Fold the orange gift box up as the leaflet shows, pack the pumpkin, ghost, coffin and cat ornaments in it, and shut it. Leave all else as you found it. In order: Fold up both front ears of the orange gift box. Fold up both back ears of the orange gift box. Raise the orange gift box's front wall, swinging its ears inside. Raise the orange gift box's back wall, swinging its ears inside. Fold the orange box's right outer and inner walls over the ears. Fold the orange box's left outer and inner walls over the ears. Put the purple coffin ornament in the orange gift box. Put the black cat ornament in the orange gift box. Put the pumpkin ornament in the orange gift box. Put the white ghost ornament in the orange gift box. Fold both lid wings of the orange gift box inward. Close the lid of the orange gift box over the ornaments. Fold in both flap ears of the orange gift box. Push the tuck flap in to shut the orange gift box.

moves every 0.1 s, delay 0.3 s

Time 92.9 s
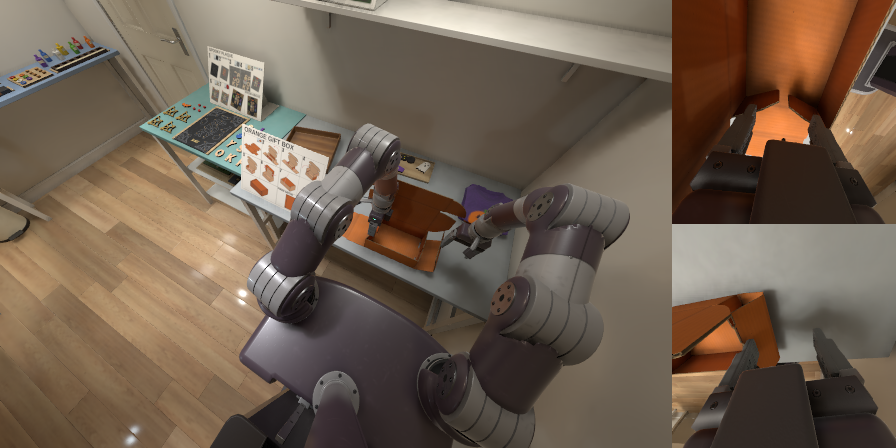C560 R603691332489599506588512454086e588578292 L540701361500600500454500411075e518584335

R470513515506500512500
R473518514506500511494
R477520511504500507500
R482521508501500502480
R486520506497500494500
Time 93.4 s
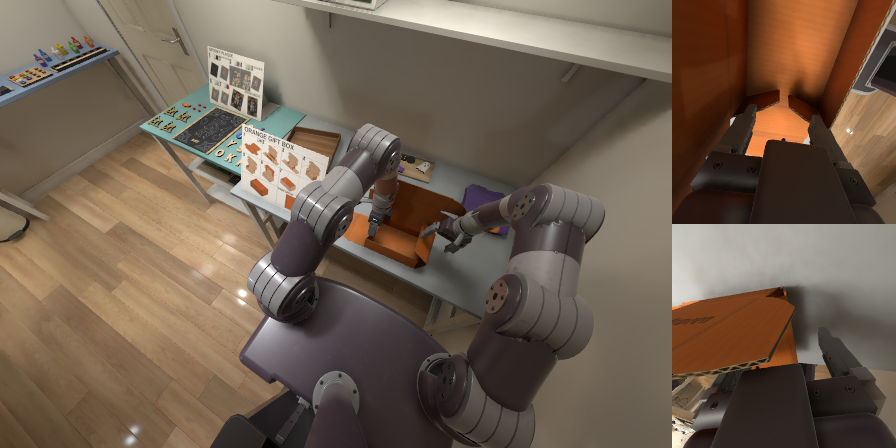C560 R587695340471594515584533456092e587584296 L540701361500600500454500411075e518583335

R489518504493500487494
R493518503492500484500
R498518501492500484490
R502519499493500485500
R504520498494500488486
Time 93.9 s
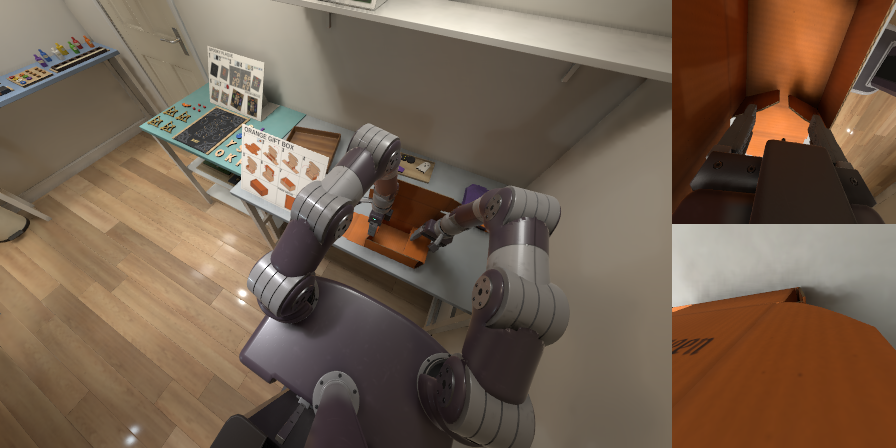C560 R581705343483598509587519454066e579591303 L540701361500600500454500411075e518583335

R507514497497500493500
R508511496499500497488
R508507495
R507503495500500500492
R508501494
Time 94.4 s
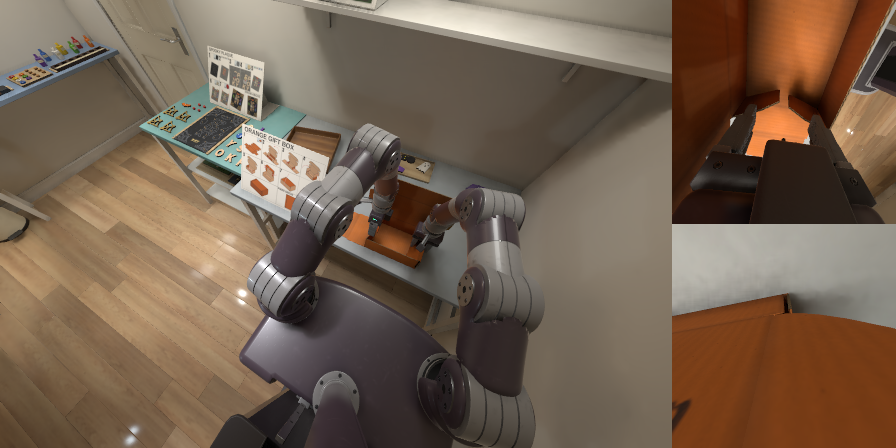C560 R583713342500600500588500453032e574597306 L540701361500600500454500411075e518583335

R508501494
R507501495
R506501496
hold
R503501497499500499481
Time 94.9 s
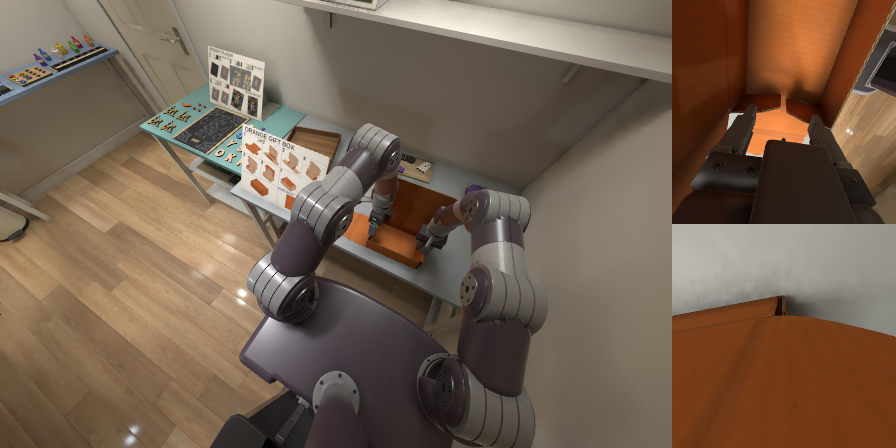C560 R586713341499600501588501453026e576597305 L540701361500600500454500411075e518583335

R500501499
R498500500
hold
R498501500
hold
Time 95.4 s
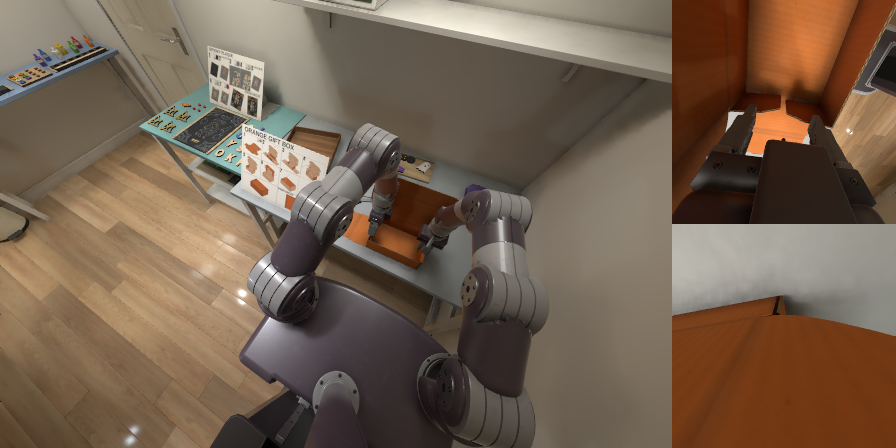C560 R585713341499600500588501453018e576597305 L540701362500600500454500411075e517583335

hold
hold
R500499500
R501498500
R501498500
hold
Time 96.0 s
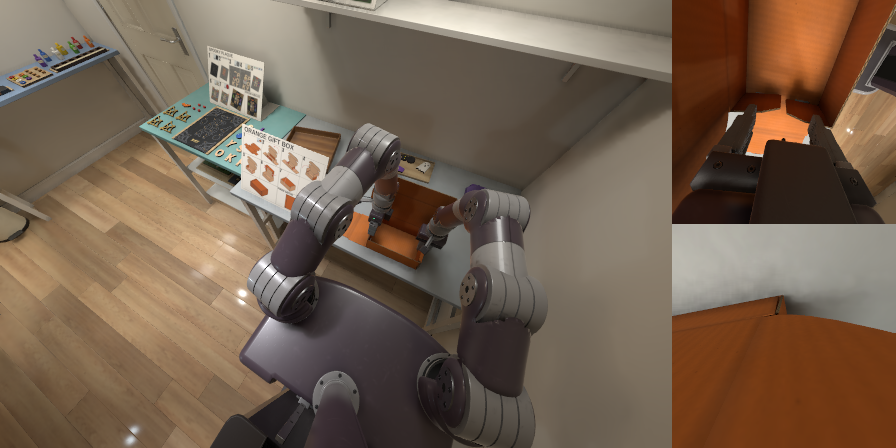C560 R586713341500600500588500453018e576597305 L540701362500600500454500411075e518583335

hold
R502498500 L502506497
R505499498 L505506496
R508499496 L508506494
R509499494 L509506493
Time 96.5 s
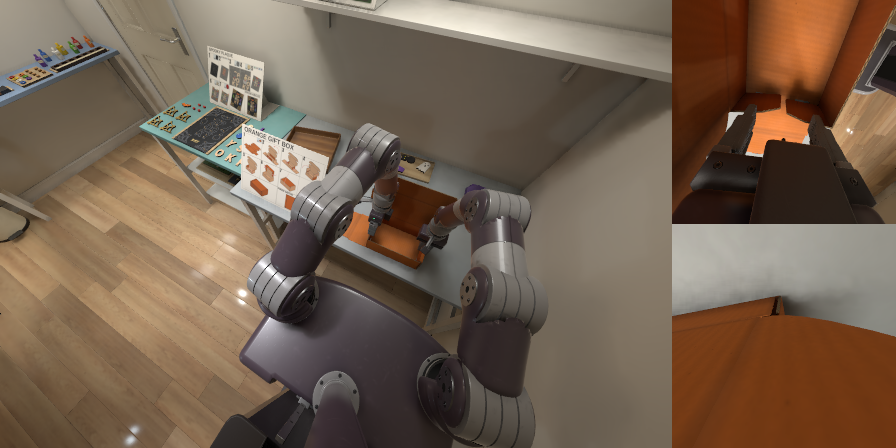C560 R587713340500600500588500453016e576596305 L540701361500600500454500411075e518583335

R507498496
R503498498 L502506497
hold
hold
R499500499498500495500
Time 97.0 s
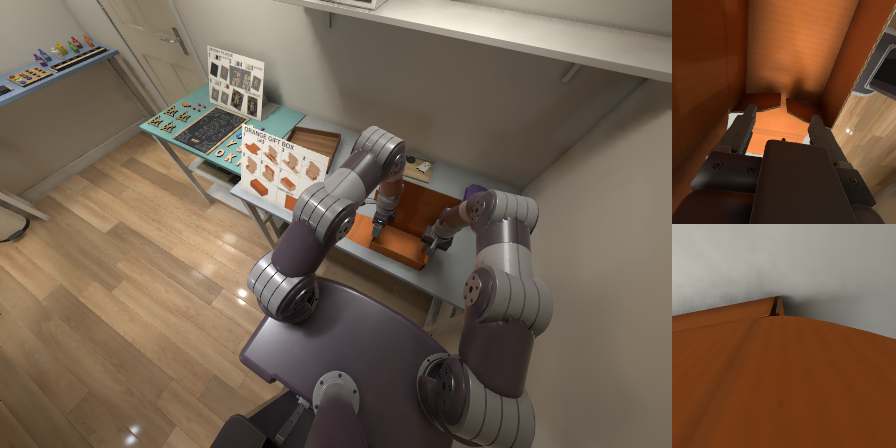C560 R590713339500600500588500453016e578596304 L543701360500600500454500411075e520584333

R498501499495500490500
R499502499494499488500
R500501498495499489500
R500502499494499489500
R500503499495499490500
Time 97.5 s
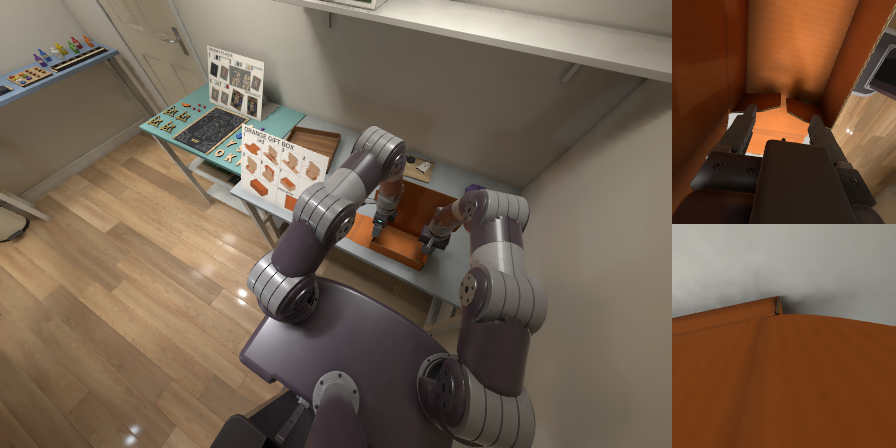C560 R590713338510599495588489453017e574597306 L543701360500600500454500411075e520584333

R500502499496499492500
R499502499497499494497
R498502500499499498500
R497501500501499502510
R497501500503500506500
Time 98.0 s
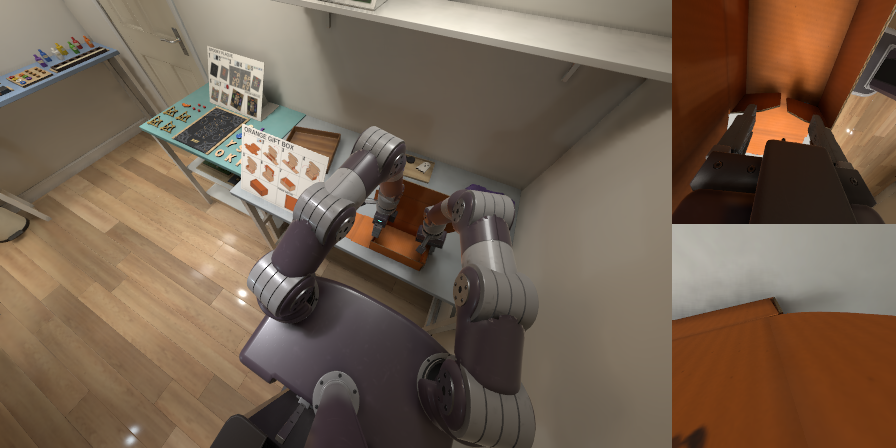C560 R590713338520598490586478454022e571599307 L543701360500600500454500411075e520584334

R498499500504500508493
R498498500505500510500
R499498500506500512500
R500498500505500508500
R500498500502500503500
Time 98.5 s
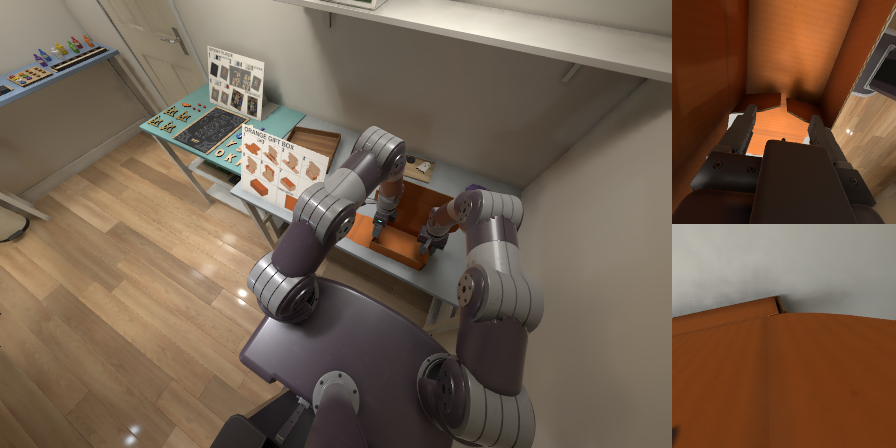C560 R589713338507600496588492453026e575597305 L543701360500600500454500411075e520584333

hold
hold
R500500500
hold
hold
hold
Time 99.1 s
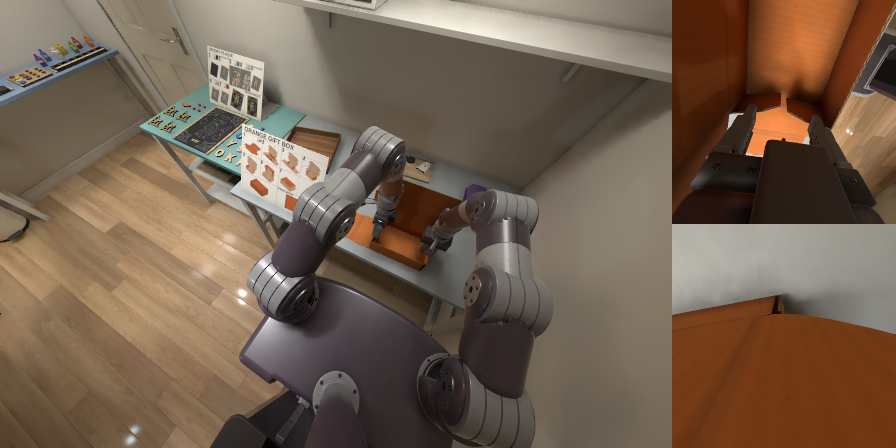C560 R589713339500600500588500453026e578596304 L543701360500600500454500411075e520584333

R501496499500500500510
R502491498
R501476499
R499462499
R499459500
R501467499
R507482496
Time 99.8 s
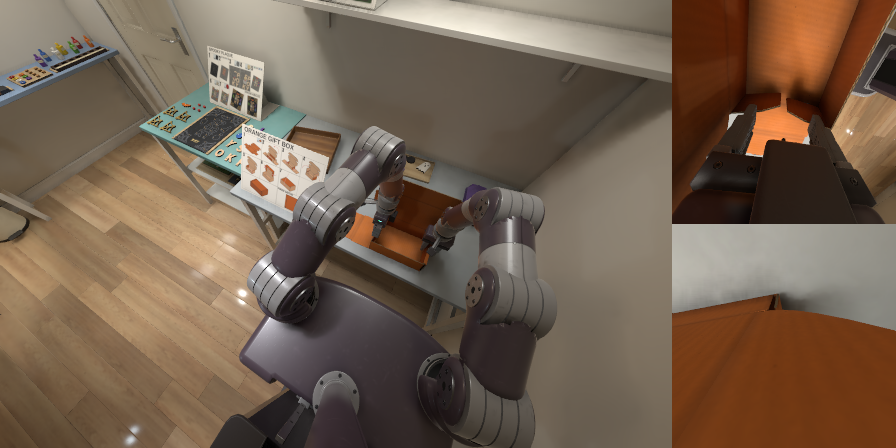C560 R590706338500600501588500453036e578588302 L543701360500600500454500411075e520584333

R511496494
R508506496
R503511498
R499511499
R499510499
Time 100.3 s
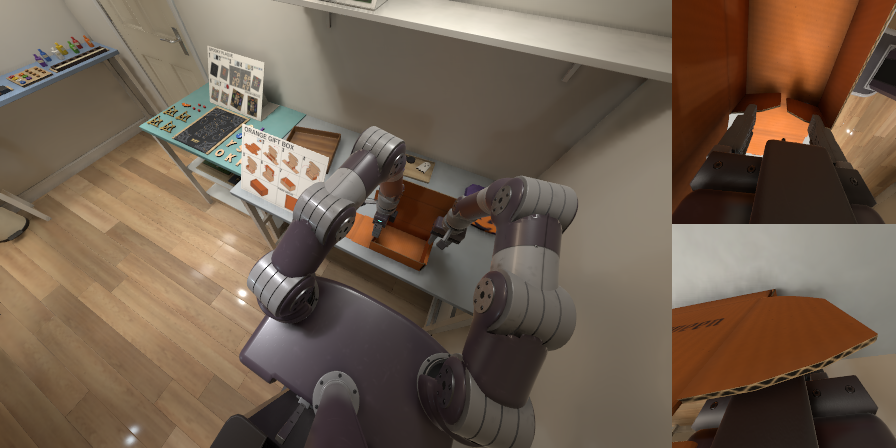C560 R593695337500600500588500453036e579582299 L543701360500600500454500411074e520584333

R499509500
R500508500
R500509500
R501509500
hold
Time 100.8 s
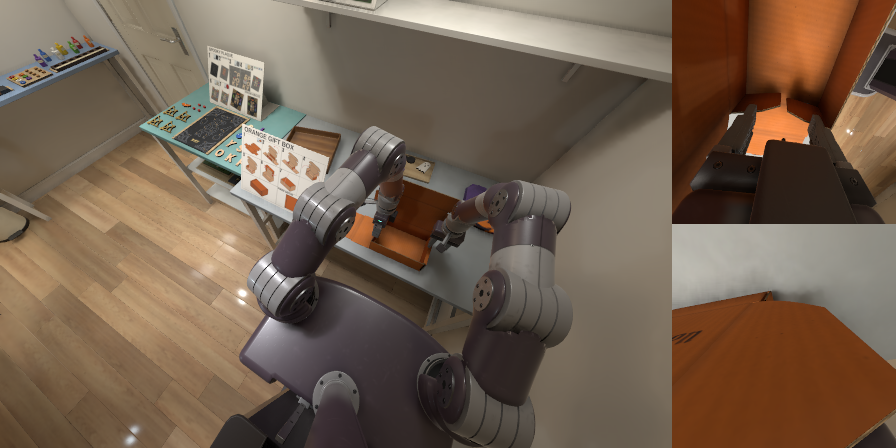C560 R593700337500600500588501453036e580585300 L544701360500600500454500411075e520584334

hold
hold
R500508500 L493490502500497501496
R500507500 L488476505500493501487
L486478509501488500500
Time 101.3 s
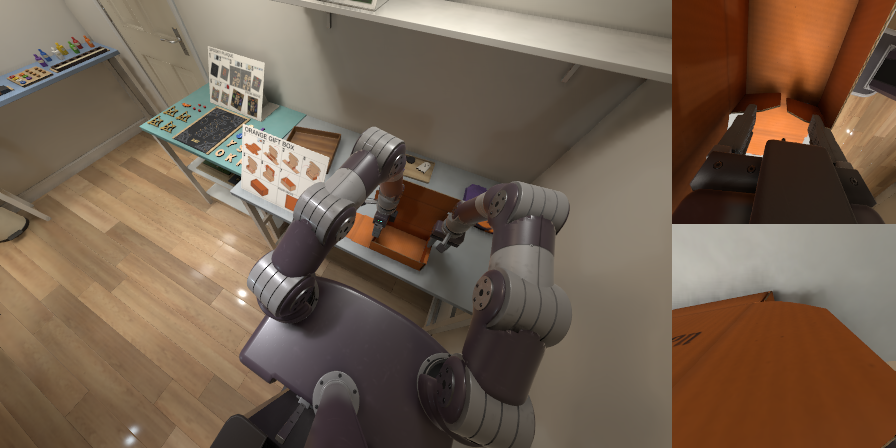C560 R593700337499600501588501453036e581586301 L544701360500600500454500411075e520584334

R500507500 L485491510501484500491
L484499511501481500500
L484500510501481501490
L484500510501482501500
L484500509501482501491
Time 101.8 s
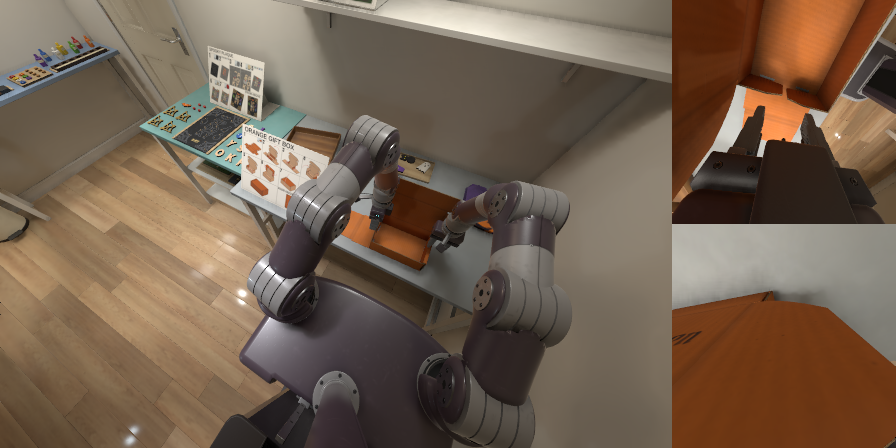C560 R593700337499600501588501453035e580585300 L537694363500600501473501404053e514578335

L484500509501482501500
L484500509501482501490
L484501509501482500500
L484501509501482500491
L484500509501482501500
